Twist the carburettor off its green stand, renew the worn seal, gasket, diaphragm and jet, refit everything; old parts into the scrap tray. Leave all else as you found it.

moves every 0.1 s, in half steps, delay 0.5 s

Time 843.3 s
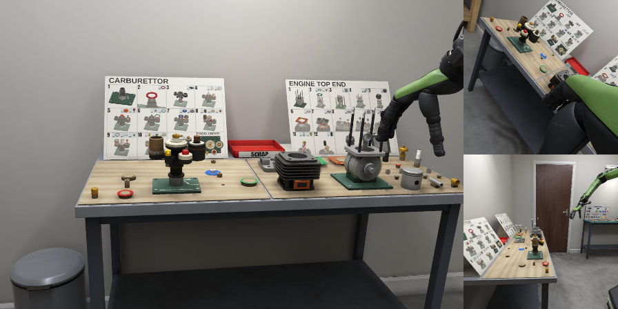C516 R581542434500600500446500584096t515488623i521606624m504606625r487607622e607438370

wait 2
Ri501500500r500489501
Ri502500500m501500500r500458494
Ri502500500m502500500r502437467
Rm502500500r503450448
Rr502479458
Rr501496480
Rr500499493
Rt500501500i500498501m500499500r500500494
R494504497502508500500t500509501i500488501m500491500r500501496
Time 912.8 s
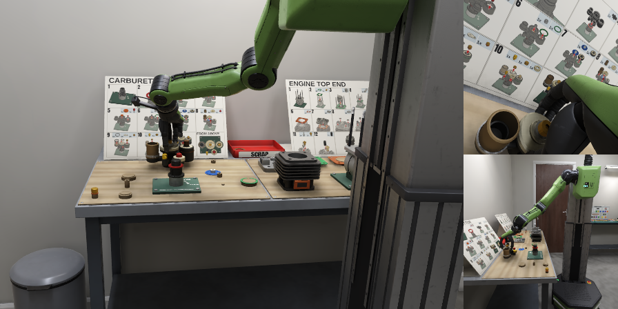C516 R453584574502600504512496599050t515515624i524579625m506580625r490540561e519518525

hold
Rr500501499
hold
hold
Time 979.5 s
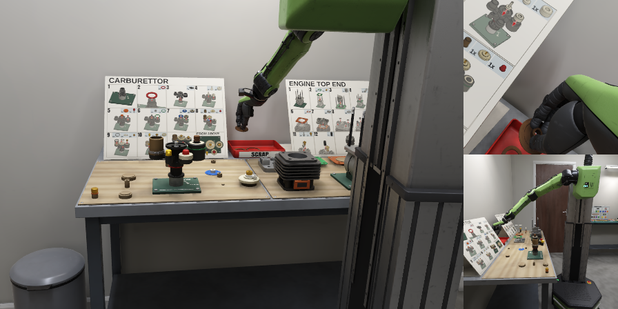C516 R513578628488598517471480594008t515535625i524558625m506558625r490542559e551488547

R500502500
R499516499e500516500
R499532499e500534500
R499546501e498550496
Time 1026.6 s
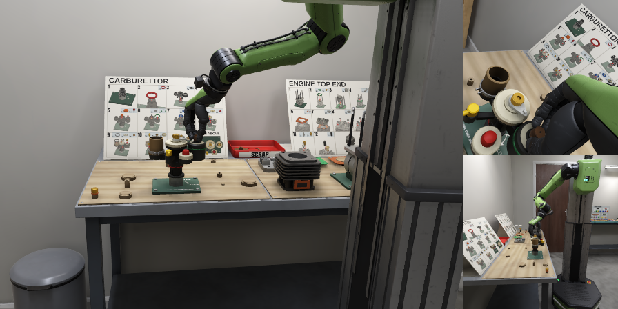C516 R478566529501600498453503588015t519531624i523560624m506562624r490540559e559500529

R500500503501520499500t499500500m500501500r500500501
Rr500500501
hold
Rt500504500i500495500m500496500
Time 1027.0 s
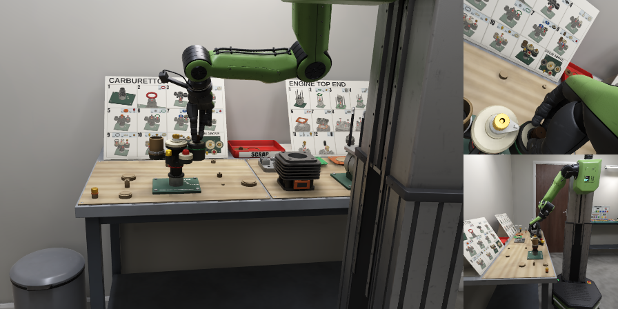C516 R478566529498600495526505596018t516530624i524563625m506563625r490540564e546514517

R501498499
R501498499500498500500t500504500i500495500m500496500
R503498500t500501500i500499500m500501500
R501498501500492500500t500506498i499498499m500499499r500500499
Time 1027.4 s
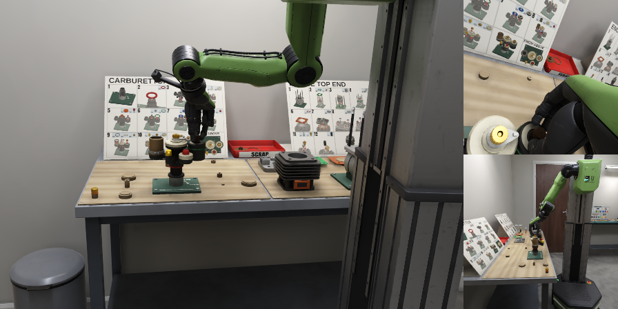C516 R478566529498600496535504594019t515530624i524564625m506564625r490540566e544515516

R500500503499458499500t500511496i499496498m500496498r500500497
R500500500497422500500t500510497m500497499
R503498500501404501500t500511497m500497499r500500497
R501500499504398501500t500512496i499497499r500500497
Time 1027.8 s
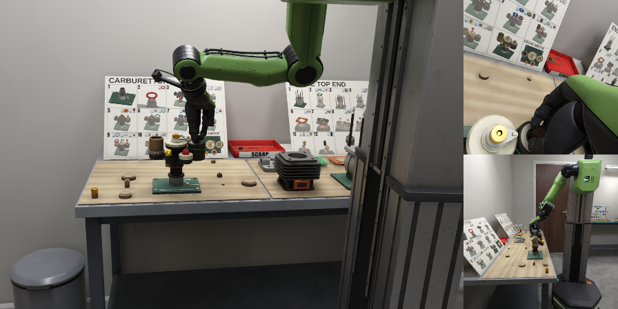C516 R478565529498600496533504594013t516532625i524559626m506561625r490540566e544514516

R501500499506398503500t499514495i499496498m500497498
R501500499507398504500t498516494i499495498m500497498r500500497
R501500501504396504500t498515495
R501500501500398503500r500501497
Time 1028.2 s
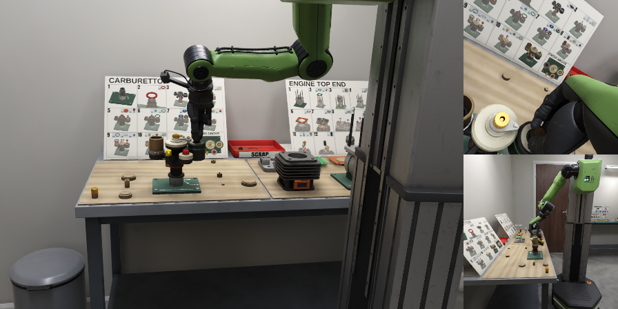C516 R478565529501600496476504597010t517533624i523557625m506558624r490540562e554507523

R499500501500398500500t497514495
R497500500501404499500t498510497i499495499m500497499
R499500501501440499500t499503499i500498500m500499500r500499501
R499498501499480499500t500499500i500501500m500501500
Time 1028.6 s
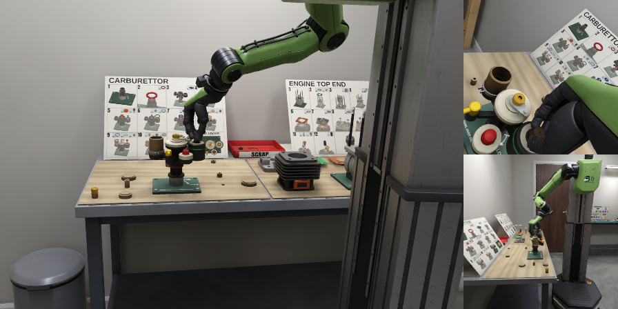C516 R478565529500600501415499553009t518534624i523558624m506558623r490540559e561486539

Rt500498500i500502500m500502500
R499500501499508501500i500502500
R499500501499542501500t500499500
R500500500500578503500
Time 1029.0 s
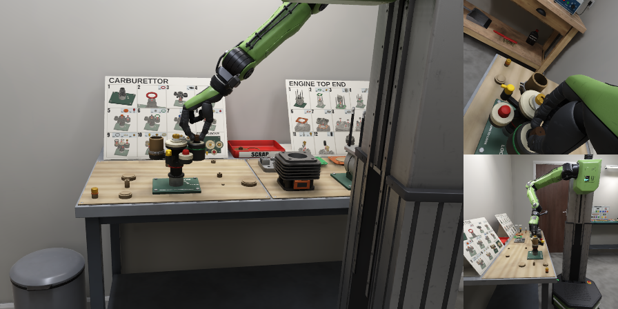C516 R478565529500600501400500502010t518534624i524558625m506559624r490541558e552467551

R501498499501596501500
R500498497500600500500
R497500497497600497500
R497500500494600495500
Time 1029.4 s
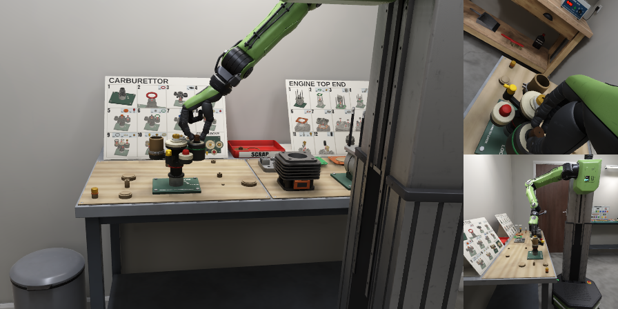C516 R478565529500600500401500515015t518531624i524560625m506561624r490540559e553469550

R497500503493602496500i500501500r500500501
R500500506494602497500t499500500i500502500m500501500r500500502
R502498504499602499500
R503498503503594500500t497503500i500497500m500499501r500500507
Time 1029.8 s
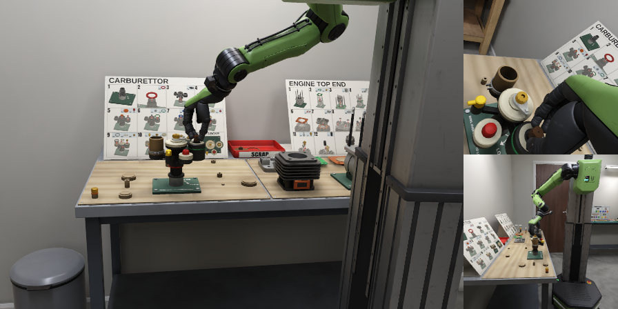C516 R478565529500600499437501578015t518531624i524560625m506561624r490540559e561494534

R501498501503556500500t498504500
R500498503501518499500m500497501
Rt500501500i499500500m500501500
R501500501499492499500t501508498i499497499m500498499r500501498
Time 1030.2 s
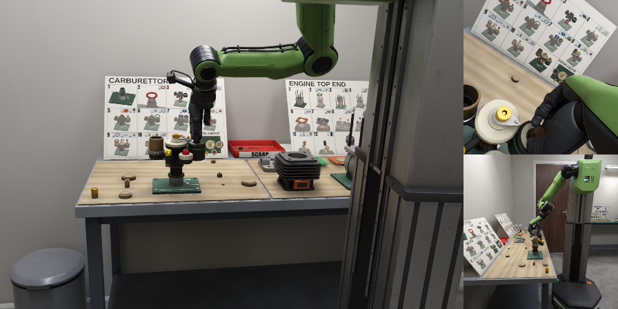C516 R478565529499600495510505599016t517531624i524562625m506561624r490540560e550511519

R500500503499456499500t501515495i499494498m500495497r500500497
R500500503499420499500t500511496i500496498m500496498r500500497
R501498501501404501500t500512496i499496499r500500497
R500500500503398503500t500514496i499496499m499497499r500500497
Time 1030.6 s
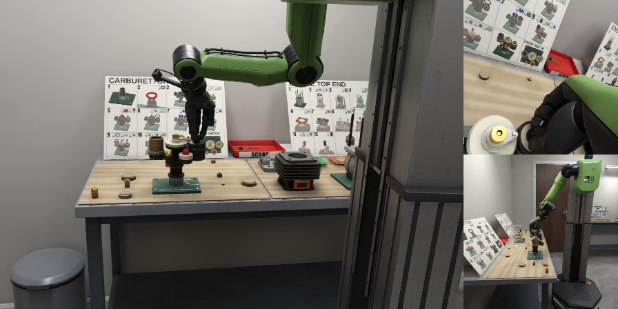C516 R478565529498600496534504594012t515532624i524559625m506560625r490540566e544514516

R500500500506396503500t500516495m499496499r500500497
R501500499507398504500i499495498r500500497
R501500501504398504500t499516494m500497499r500501497
R500500503501396501500r500501497
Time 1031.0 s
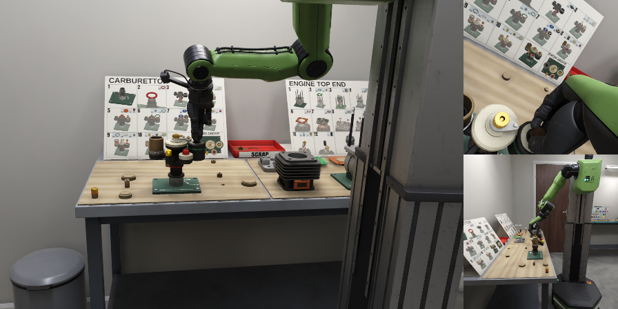C516 R478565529501600496486504599010t516533624i523557624m506559624r490540563e554507523

R499500501501396499500t498515495
R497500500501404499500t498511496i499495498m500498498
R497500500500442497500t499503499i500498499m500499499r500500501
R499498501499480499500t500499500i500501500m500501500
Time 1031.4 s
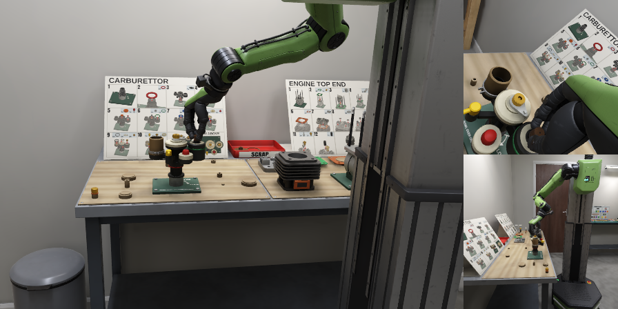C516 R478565529500600501421499561009t518534624i523558625m506558624r490541559e561486539

Rt500498500i500502500m500502500
R499500501499506501500t500498500i500503500m500503500
R500500500499542501500
R500500500499580501500
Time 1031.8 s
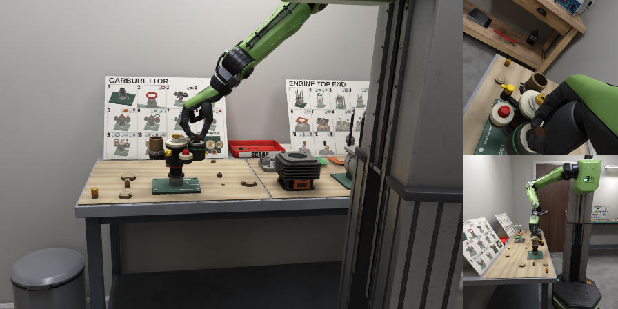C516 R478565529500600501400500503009t518534624i523558625m506558624r490541557e551466551

R501500499500596503500
R501500499500600500500
R499500499497600497500
R497498500496600496500t499500500i500502500m500502501r500499504
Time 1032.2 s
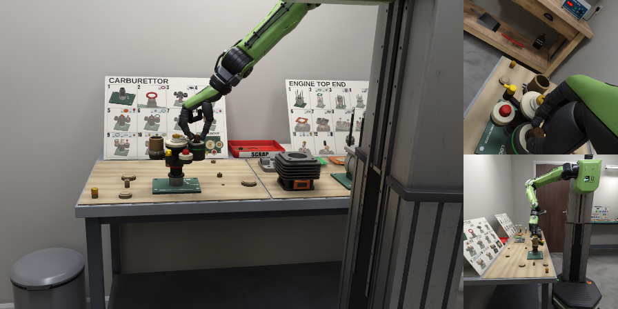C516 R478565529500600500401500515015t518530624i523561625m506561624r490541558e553469550

R497498503494600495500t498500500r500499505
R499500504496600496500t498499500i500502501r500499505
R502498504499600499500t498499500m501501501r500500504
R503498503501594501500t499503501i500498501m501497501r500500503
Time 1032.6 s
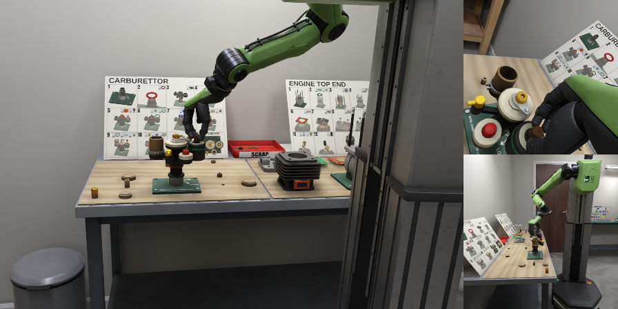C516 R478565529500600499438501578016t518530624i523561625m506561624r490541558e561494534

R501498501503558500500t499504500i500495500
Rt499505500i500494500m500495500r500500501
Rt500504499i500497499m500498499
R503500503499492499500t501510497i499496498m499496498r500500498
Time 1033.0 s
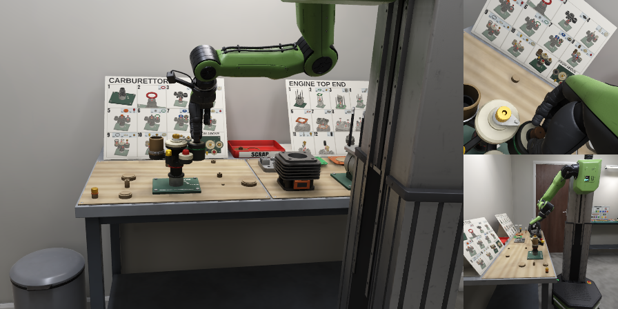C516 R478565529499600495509505599019t516530624i523564625m506563625r490540564e550511520

R500500503499458499500t502516495i499494498m499494497r500500497
R499500501499420499500t501518493i499493497m499494497r500500497
R501500501501402501500t501518494m500494498r500500497
R501500501504398501500i499494498r500500497
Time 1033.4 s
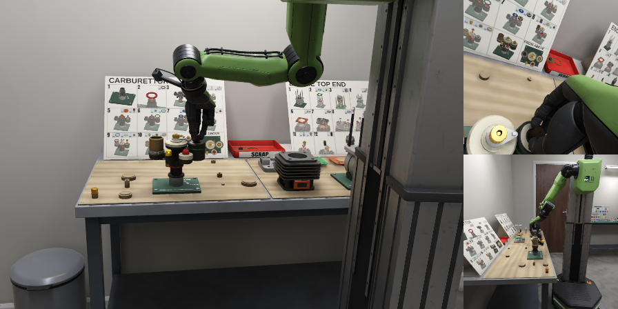C516 R478565529498600496534504594012t515532625i524559626m507560626r490540566e544514516

R500500500506398503500r500500497
R500500500507398504500t499518494r500500497
R500500500504396504500t498518494r500501497
R499500501501396501500
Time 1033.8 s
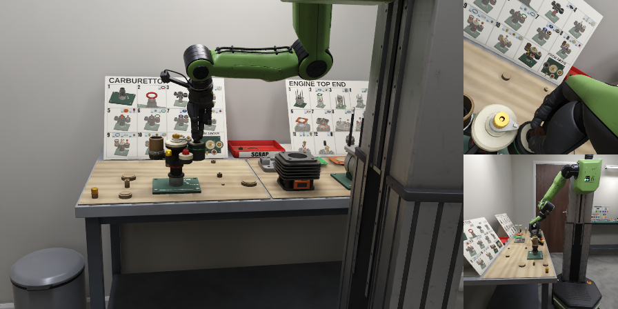C516 R478565529500600496485504599009t516534624i524557624m506558624r490540562e554507523

R497500500501398499500
R497500500503404497500t498513496i499495498m500496498r500501499
R497500500501440499500t499504499i500498500m500499500r499500500
Rt500499500i500501500m500501500r500499501
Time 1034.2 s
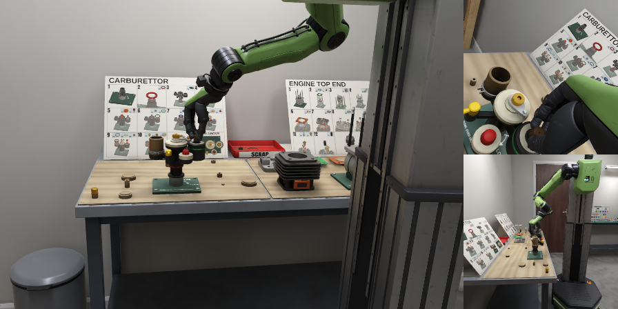C516 R478565529500600501421499561009t517534624i524558625m506557625r490541558e561486539

Rt500498500i500503500m500503500r500499501
Rt500498500i500504500m500504500
Rt500498500i500504500m500504500
hold
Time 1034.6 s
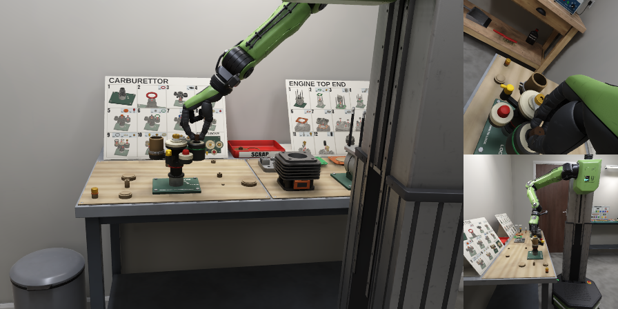C516 R478565529500600502400500503009t517533625i524558625m506558625r490542557e551467551

R500500500500506500500
R500500500499542501500
R501498499497580503500
R501498499497596503500
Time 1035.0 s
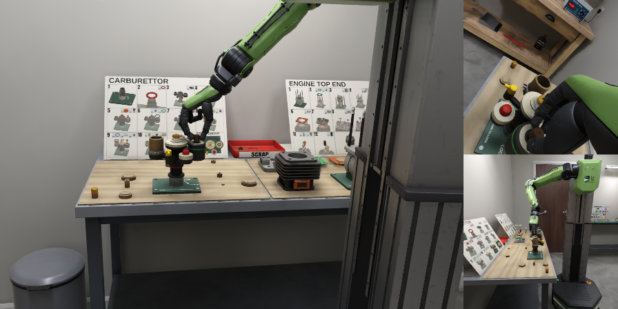C516 R478565529500600502400500501016t517530625i524562625m506561625r490541558e551466551

R500500500500600500500m500501500r500500501
R499500499498600496500t499500499i500501500r500500504
R497500500494600495500r500499506
R497498503493600496500r500500506
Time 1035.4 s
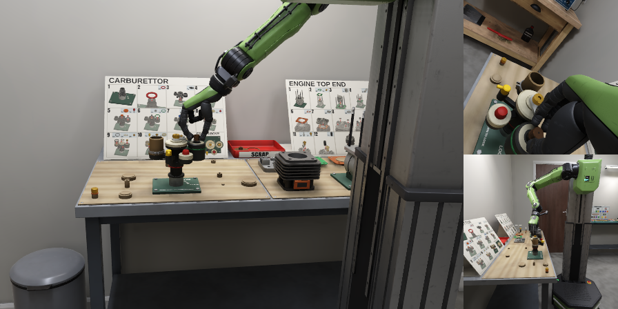C516 R478565529499600500409499541019t517529625i524563625m506563625r490541558e557474547

R499498504494600497500t499500500r500500504
R502498504499600499500
R503498503503594500500t499503500i500497500m500496500r500500501
R501498501503558500500t499504500i500496500
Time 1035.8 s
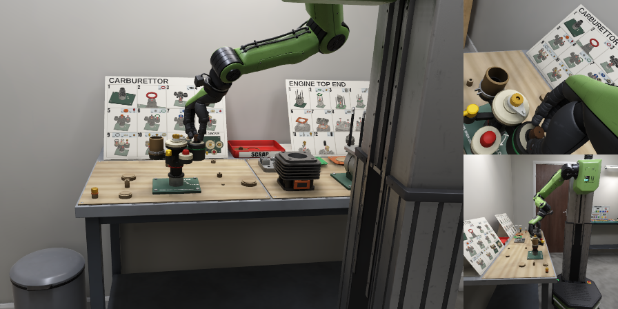C516 R478565529501600498454502589019t516529624i524564625m506564625r490540562e559500529

R500500503i500496500m500496500
Rt500503500i500496500m500501500
R503498503499490499500t500499500i499500500m500499500
R500498503499456499500t501506498i499498499m500497498r500500499
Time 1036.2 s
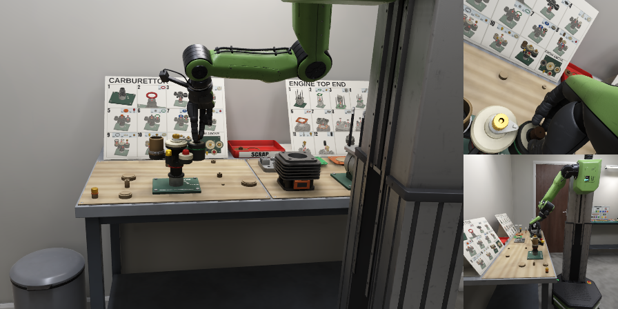C516 R478565529498600495526505596018t515530624i524563625m506563625r490540566e546513517

R499500501499422499500t501512496i499496498m500494497r500500497
R500500500500404500500m500495498
R501500499504398501500t500513496i500496499m500495499r500500497
R501500499507398504500t499515495i499496499m500495498r500500497
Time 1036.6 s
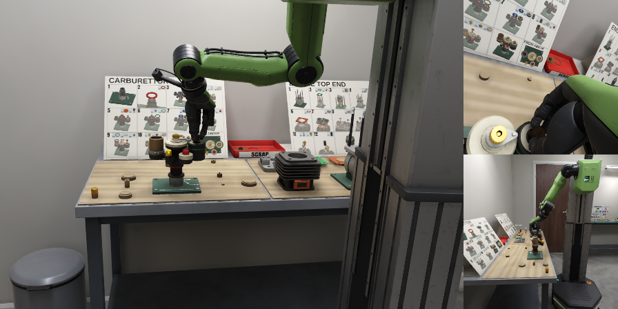C516 R478565529498600496527504596013t515532624i523559625m506561625r490540566e544514517

R500500500507398504500
R501500501504398504500r500500497
R500500500501398501500t497515495
R499500501501396499500r500501497
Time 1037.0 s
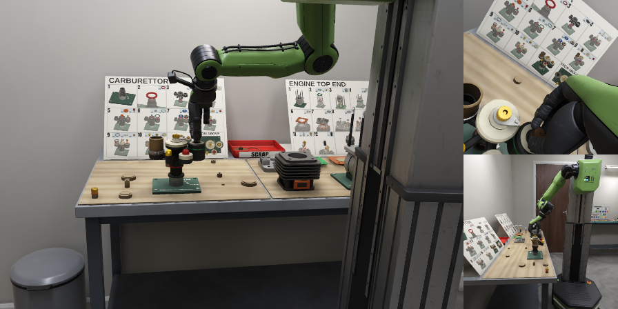C516 R478565529501600498458503591009t518533624i523557624m506558624r490540562e557503526

R497500500500404497500t497511497m500497499
R499500501500442497500t499504499i500499500m500499500r500500501
R497500503500480500500t500499500i500501500m500501500
Rt500498500i500502500m500502500
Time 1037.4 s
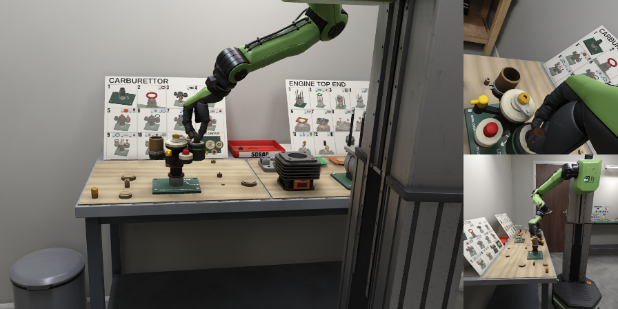C516 R478565529499600501411499545009t518534624i523557625m506558624r490540559e559479544

R499500501500506500500t500498500i500503500m500503500
R499500501499542501500m500502500
R500500500497580503500
R501498499499596501500t500501499
